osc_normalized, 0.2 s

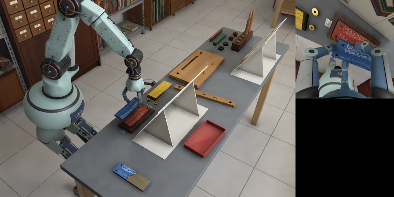R 384 32 91, 0 0 -100, -28 -96 0, 57, tips 0 -34 146, 32 18 146, -34 19 147. Base. Camera 812 -952 1004, -27 72 -64, 94 34 -1

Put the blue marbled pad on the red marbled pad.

[0.086, 0.041, -0.001, 0.000, 0.000, 0.000, 0.40, 0.000, 0.000, 0.000, 0.000, 0.000, 0.000, 0.000, 0.000, 0.000, 0.000, 0.000, 0.000]
